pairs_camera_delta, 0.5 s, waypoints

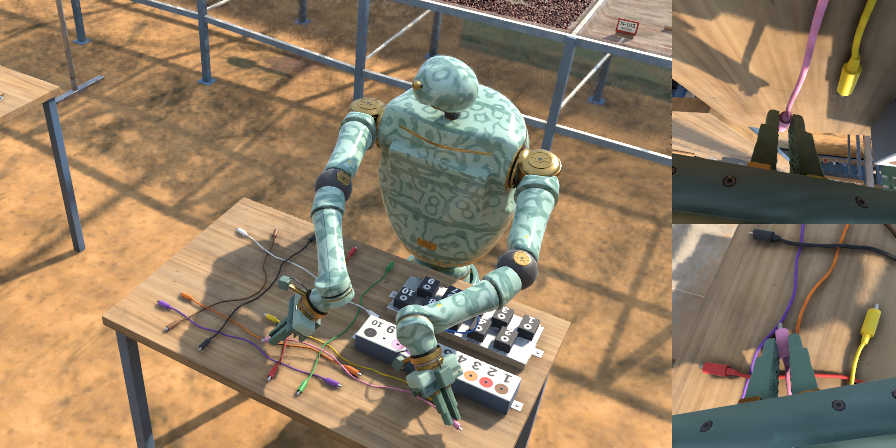R -143 264 1798, -67 58 46, 1 -61 80, 12. L 243 408 1626, 38 92 7, 78 -36 51, 12. Base. Camera 1341, 4 -79 -61

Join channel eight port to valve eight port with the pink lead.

R: position x=+27 y=-121 z=-84 rotation rx=-9.9 ry=+19.7 rz=-10.7 grip=-12 | L: position x=-30 y=-174 z=-25 rotation rx=+0.1 ry=-31.2 rz=+7.6 grip=-12 | base forward=+0 left=+0 turn_left=+0.0
